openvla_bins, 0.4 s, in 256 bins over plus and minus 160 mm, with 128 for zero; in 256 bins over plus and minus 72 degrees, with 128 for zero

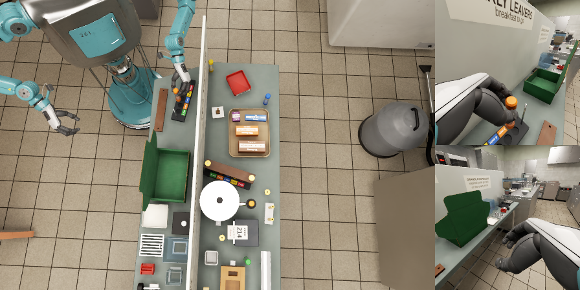R -620 -91 1324, 64 15 75, 6 97 -25, 33, tips 15 23 124, 23 71 126, 6 71 125. L -192 -251 1425, -40 71 57, -80 -58 15, 17, tips 15 -29 124, 25 -60 126, 6 -63 125. Base. Camera 1504, 0 -25 -97

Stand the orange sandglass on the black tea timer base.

128 128 128 128 128 128 87 128 128 128 128 128 128 128 128 128 128 139 173 128 129 133 7 128 128 128 128 128 128 128 128 128 128 128 128
